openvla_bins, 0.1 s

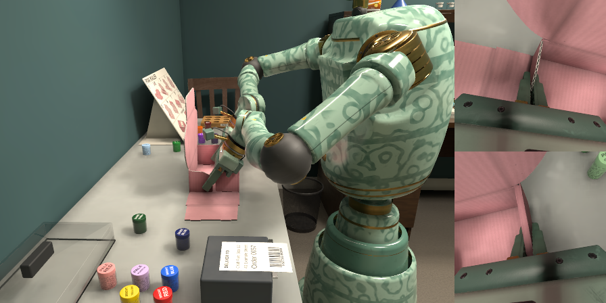R -40 18 1133, -56 77 29, 2 -34 94, 9. L -56 94 938, -56 78 28, 1 -34 94, 3. Base. Camera 1207, -1 -94 -33

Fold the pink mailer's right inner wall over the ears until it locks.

128 131 129 128 128 128 19 128 128 128 128 128 128 41 128 128 128
